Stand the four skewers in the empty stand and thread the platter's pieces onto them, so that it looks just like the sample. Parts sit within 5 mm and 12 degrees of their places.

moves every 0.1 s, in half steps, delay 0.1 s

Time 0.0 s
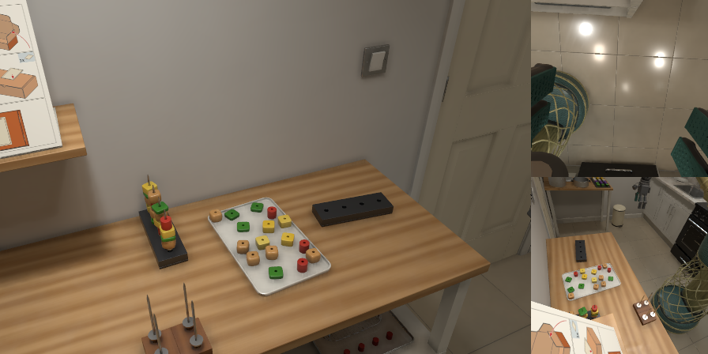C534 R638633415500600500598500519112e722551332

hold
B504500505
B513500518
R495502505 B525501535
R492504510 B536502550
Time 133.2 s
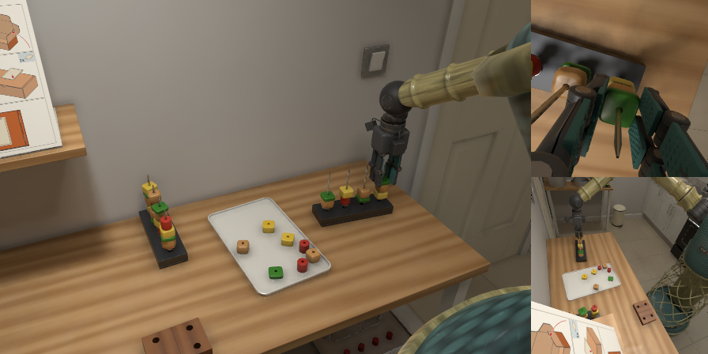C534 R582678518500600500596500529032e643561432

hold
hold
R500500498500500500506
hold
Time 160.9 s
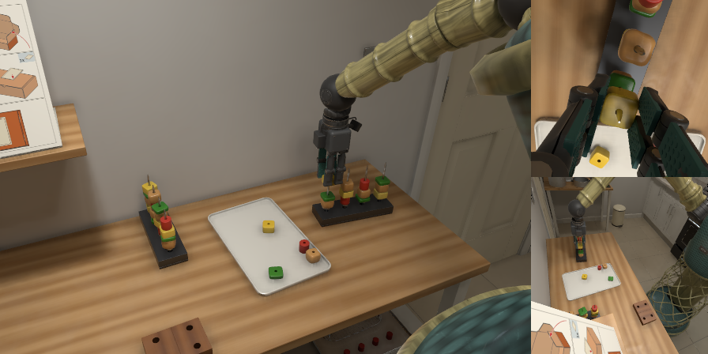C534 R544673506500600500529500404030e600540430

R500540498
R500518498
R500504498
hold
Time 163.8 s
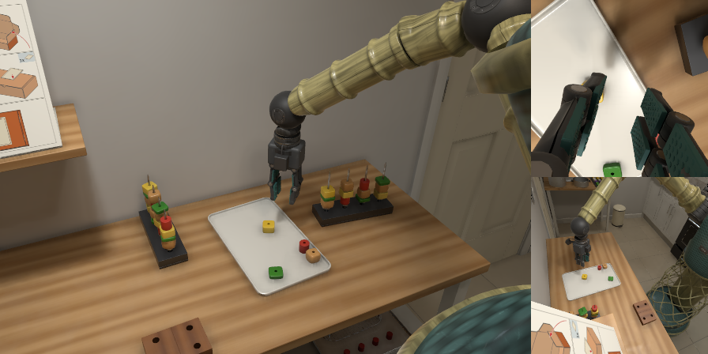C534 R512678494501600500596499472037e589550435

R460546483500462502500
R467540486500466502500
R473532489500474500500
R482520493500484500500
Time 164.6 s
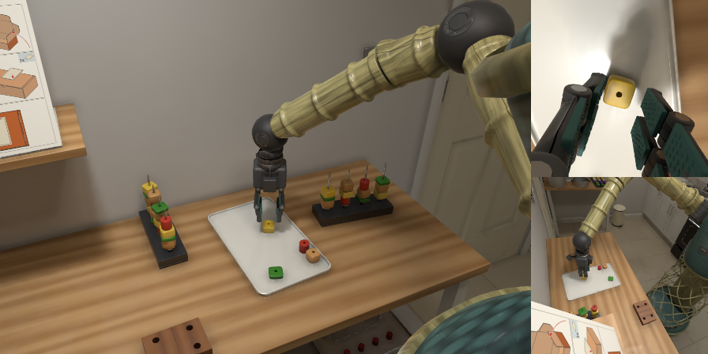C534 R504688491500600500600500499037e585558438

R498514500
R498526500
R498536500
R498536500
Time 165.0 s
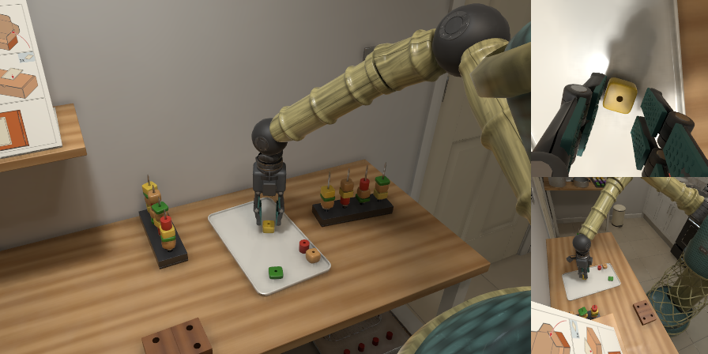C534 R504693491500600500600500499037e583560439

R500526500
R500516500
hold
R500502500
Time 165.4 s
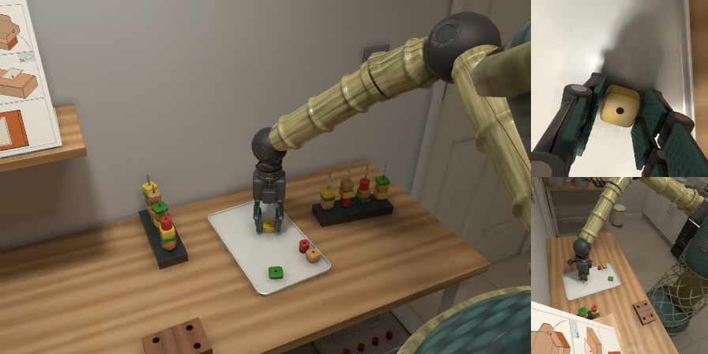C534 R504697491500600500600500499037e581563440

hold
hold
R500498498500502500491
hold
hold
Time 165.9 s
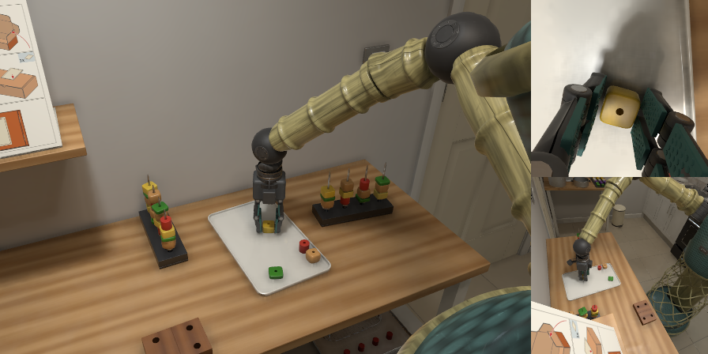C534 R504697491500600500600500498031e581563440

R500500500
R500496500
R500482500e512492498
R502460500500498500500e517480495
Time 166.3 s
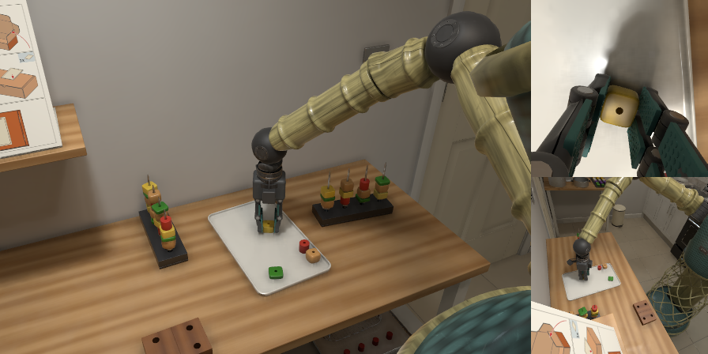C534 R504696491500600500600500498030e582562440

R511432502500496500500e530464488
R522412508500494500500e544454483
R540408515500492500500e558454483
R554414518500490500500e566460485
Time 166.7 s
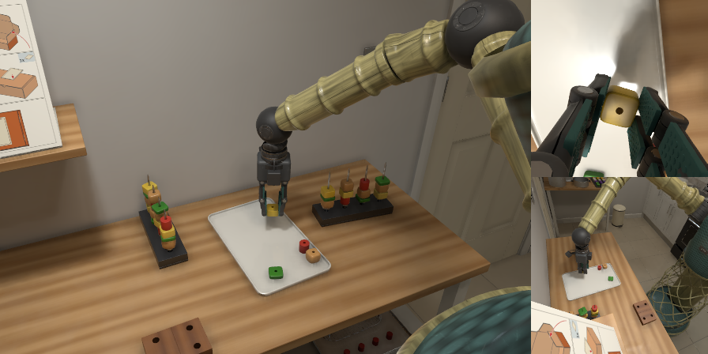C534 R509679493500600500600500503030e591553437

R563420522500490500500e568466485
R566422524500492500500e568470485
R570428525500492498500e568476485
R574434526500490498500e568482485
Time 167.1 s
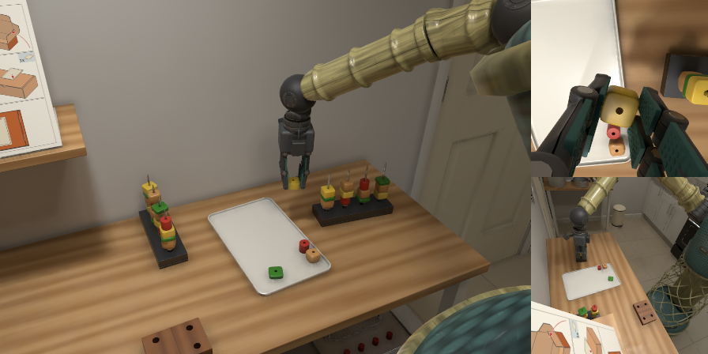C534 R523662498500600500600500509030e607546433

R583450531500490498500e571492486
R590466533500490500500
R595484536500492500500
R597494536500492498500e566514493
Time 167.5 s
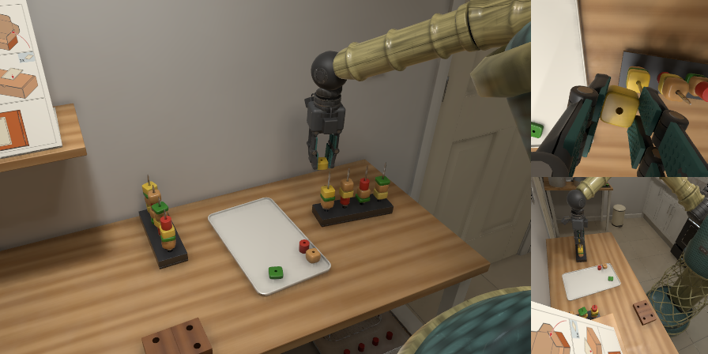C534 R542654506499600500599501517030e622546430

R599498536500490498500e566520495
R599498536500490500500e564520494
R597498536500490500500e560520492
R596498534500492498500e555522491
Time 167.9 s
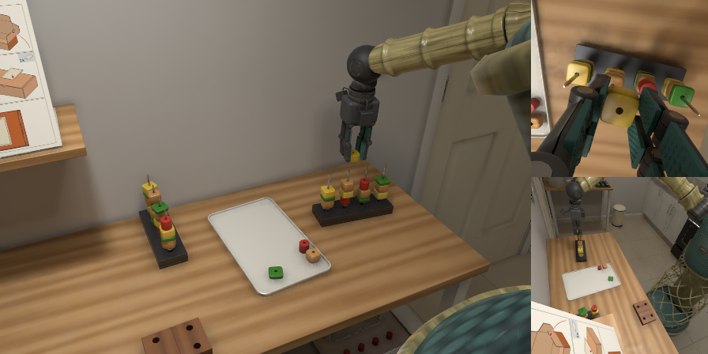C534 R564654514499600500597501524030e637550429

R585498530502492498500e547518493
R572498525502494498500e539516492
R550498517500496500500e526512495
R531498510500496500500e514508497
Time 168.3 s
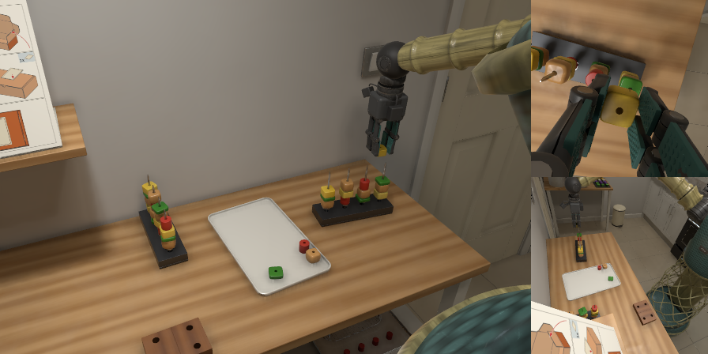C534 R579654519499600500596501529030e645554428

R513498506
hold
hold
hold
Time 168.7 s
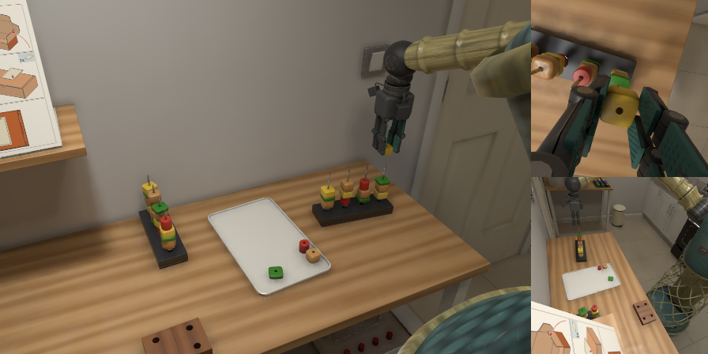C534 R581654520500600500595500530030e646554427

R500508492
R503516485
R503520485
R502518489
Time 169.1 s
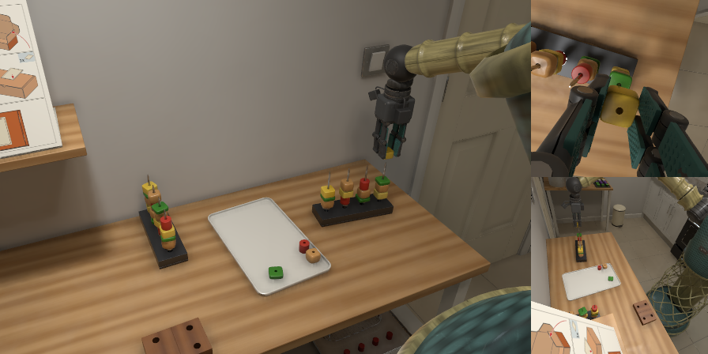C534 R582657518500600500596500530030e647555427

R500520492
R499520496
R500522498
R500528500
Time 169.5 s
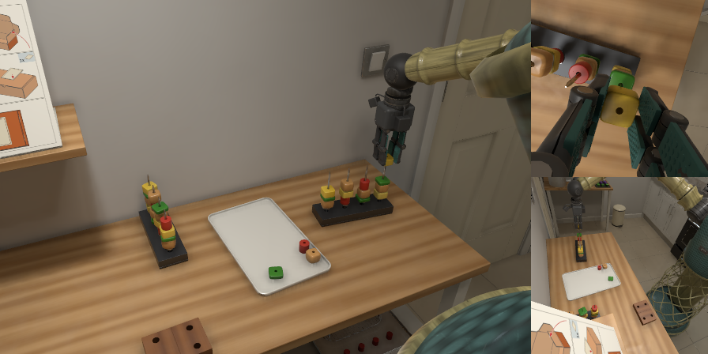C534 R582661517500600500595500530030e647556428

R500548498e497524515
R500564498e495530517
R500550500e494522513
R500522500e497510507
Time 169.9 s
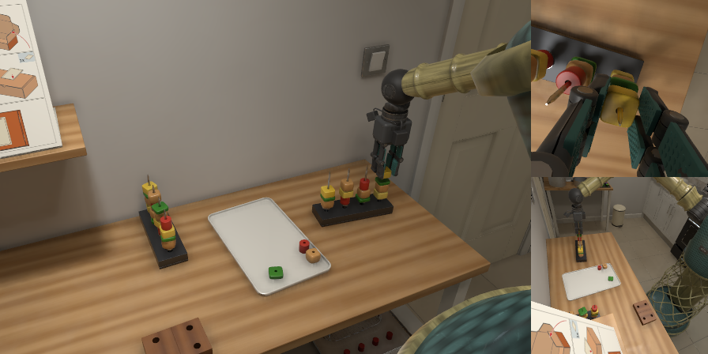C534 R582673518500600500595500530030e646561431

R498504498e500504502
hold
hold
hold
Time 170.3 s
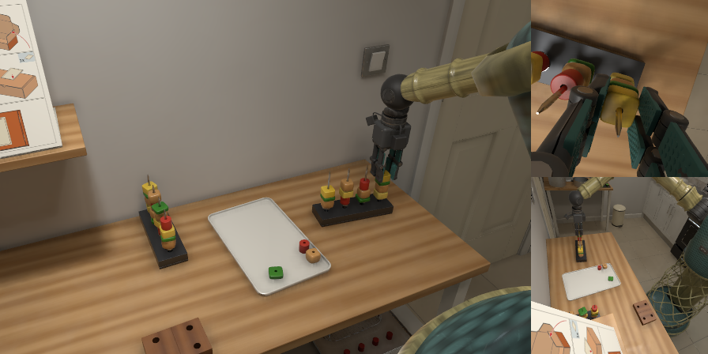C534 R582673517500600500596500530030e646561431

hold
R500498498500500500508
hold
hold
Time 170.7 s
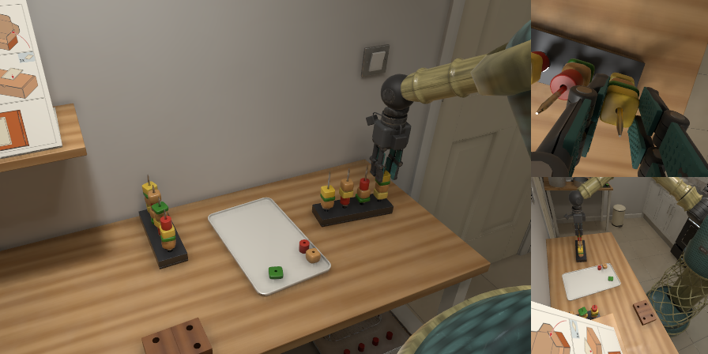C534 R582673517500600500595500530038e646561431

hold
hold
R500486498
R500468498
R493442493
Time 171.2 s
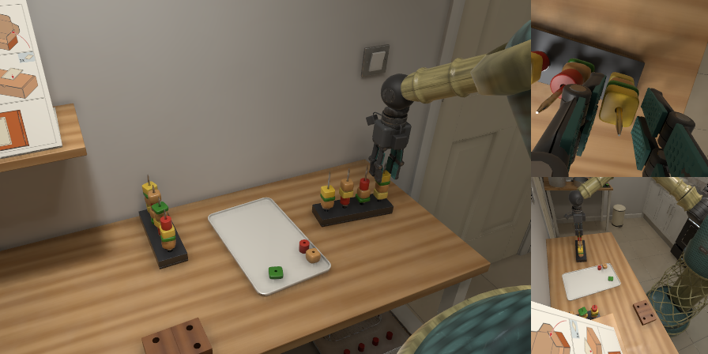C534 R582672517500600500595500530038e647560430

R485420485500498500500e508466480
R466426464500496498500e506462478
R443454440500494498500e497464482
R429484426500492500500e487466486
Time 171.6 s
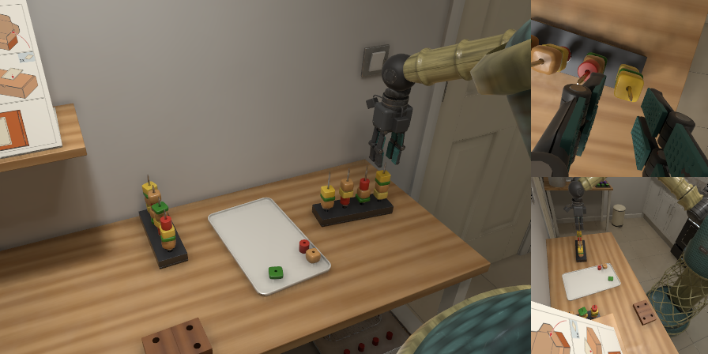C534 R577657512500600500595500532038e647552426

R423502421500492500500e480472492
R425516421500494500500e475478499
R428528424498494500500e471486506
R431540430498492500500e463492511
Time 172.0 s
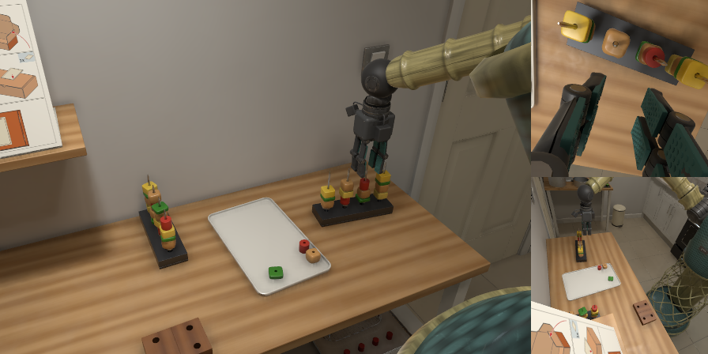C534 R562659495500600501593499536038e642547425

R436554433498492500500e460498514
R438560435500494500500e456502517
R438560435500494502500
R438558435500494502500
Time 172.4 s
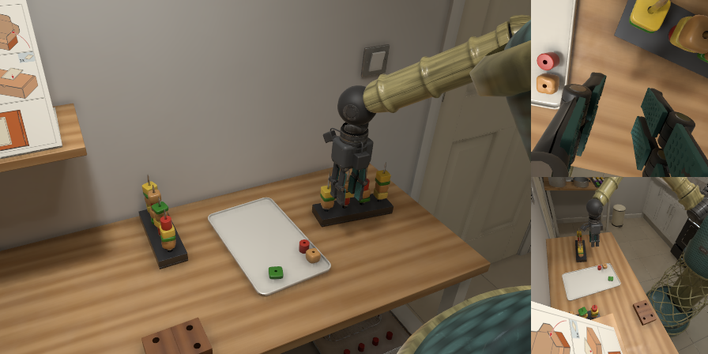C534 R548671481501600501591499541038e632546428

R438558435498494500500e441506520
R441556440498494500500e443510519
R449552447500494502500e446510517
R461538459500494502500
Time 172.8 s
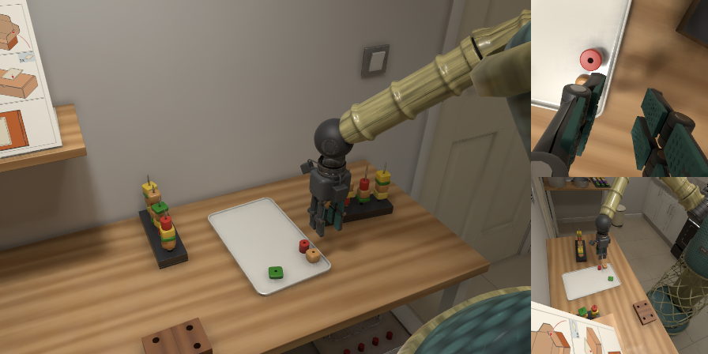C534 R535683467501600500589500545038e618547432

R474524470
R487512484
hold
hold
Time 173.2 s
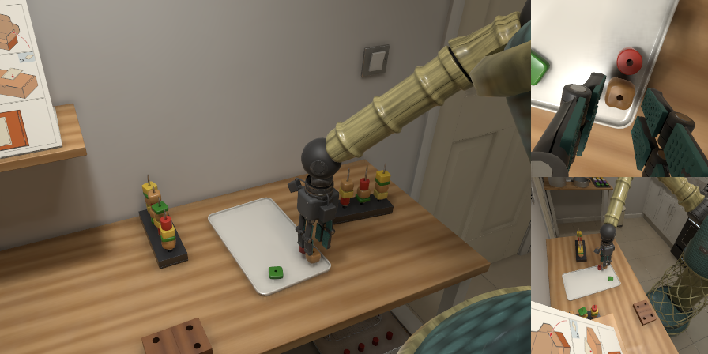C534 R531688462500600500588500547038e614548433

hold
hold
hold
R498512500
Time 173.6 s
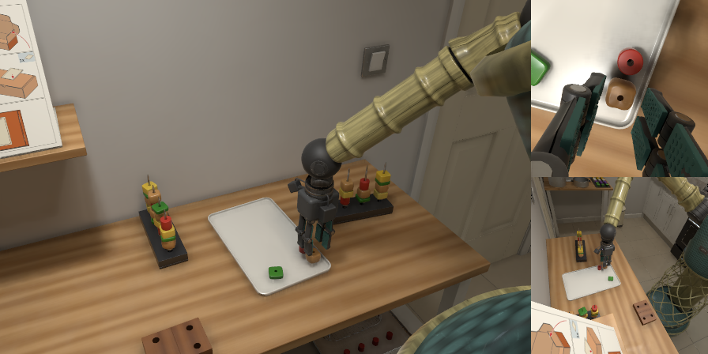C534 R531688462500600500588500547038e614548433

R500524502500498500500
R500532502
R500530500e490518510
R500524498e494516509
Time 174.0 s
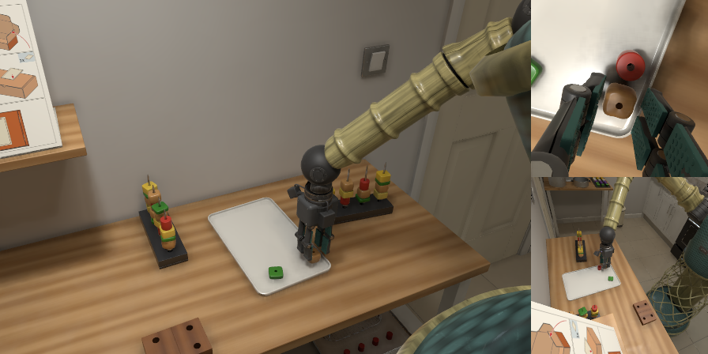C534 R531694463500600500588500548038e612551435

R500514498
R500506498
hold
hold
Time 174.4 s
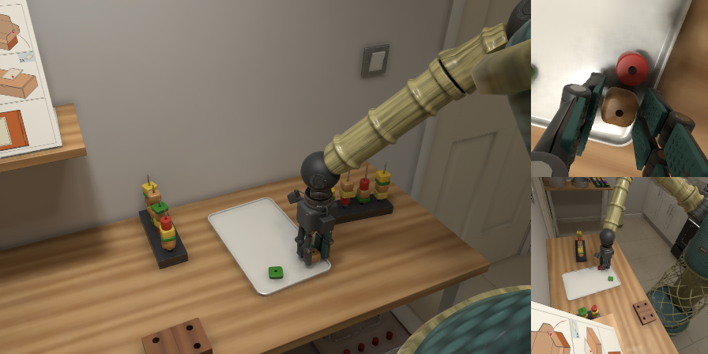C534 R531696462500600500588500548038e611552436

R500500500500500500490
hold
hold
hold
R498496498
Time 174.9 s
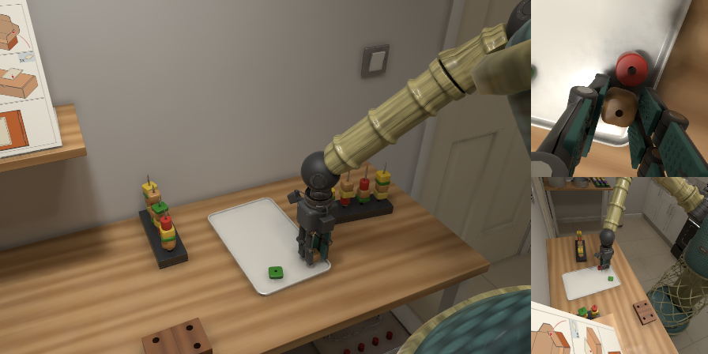C534 R531696463500600500588500548030e611552436

R498480498
R500458502
R511430512500502500500e537472479
R520412527500506500500e552470475
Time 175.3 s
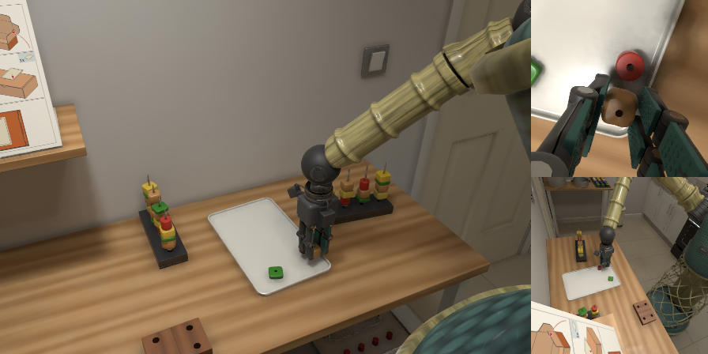C534 R532688464500600500588500547030e615548433

R531414543500508500500e557476477
R542424559500508500500e557484479
R548432566500508498500e554494483
R548432570500508498500
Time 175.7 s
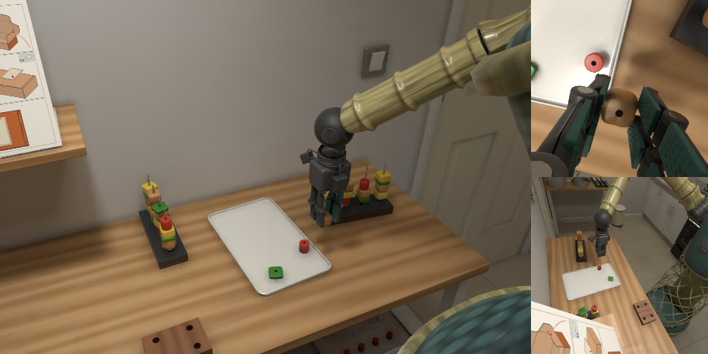C534 R540671475500600500591500542030e628545429

R548434568500508500500
R548436570500508500500e538498486
R551444574502506498500e531506492
R556454579502508498500
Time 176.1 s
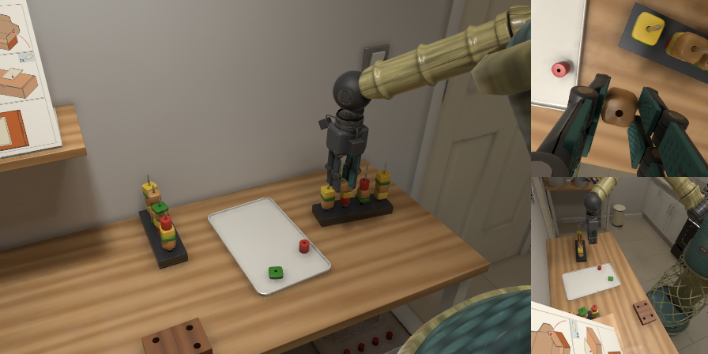C534 R551657491500600500593500537030e636545426

R559472582500508500500
R559484584500508500500e512522510
R554494577502508500500e509526513
R546498566502506500500e502522512
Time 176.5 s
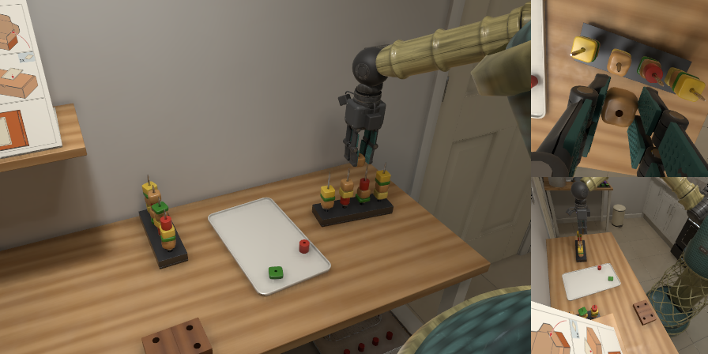C534 R563653509499600499595501531030e640549427

R534500546e498516509
R520496527502502498500e497508505
R508498511
R500498502
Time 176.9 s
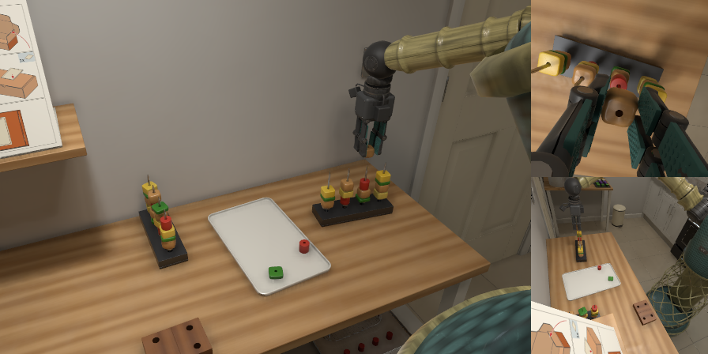C534 R569653516500600500596500529030e639552429

hold
hold
R502518487
R504534479
R505532485
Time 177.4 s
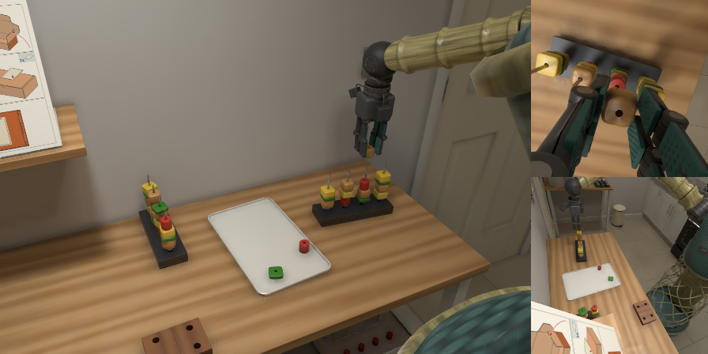C534 R569655515500600500596500530030e640552429

R501522496
R500524498
R498530498
R500542498e500522512
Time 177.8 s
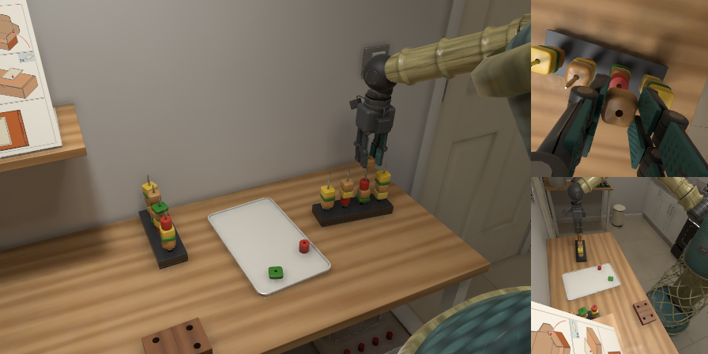C534 R569662514500600500596500530030e639554430

R500550500
R500540500
R498520500
hold
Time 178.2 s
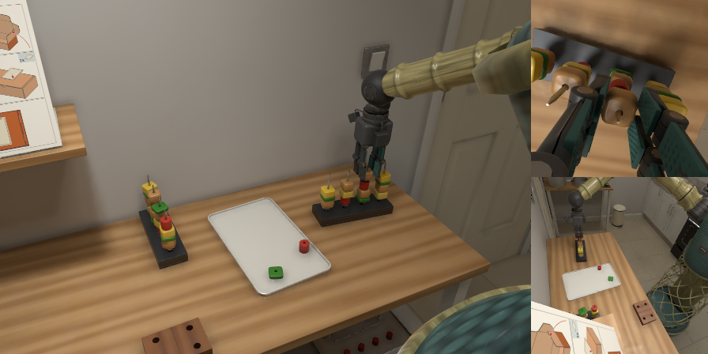C534 R569671514500600500596500530030e639558432

R499498496
hold
hold
R500498500500500500510
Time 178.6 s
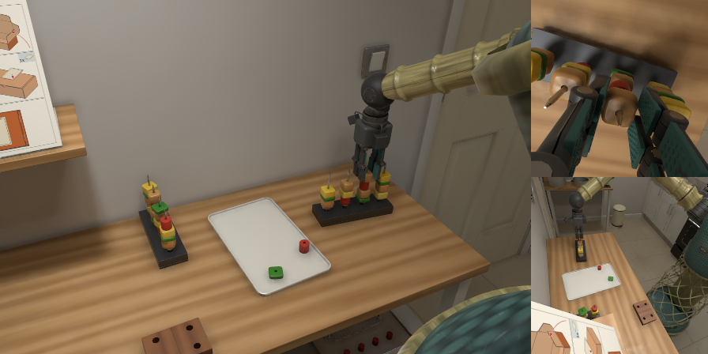C534 R569671514500600500596500530030e639558432

hold
R498498498
hold
R500496498
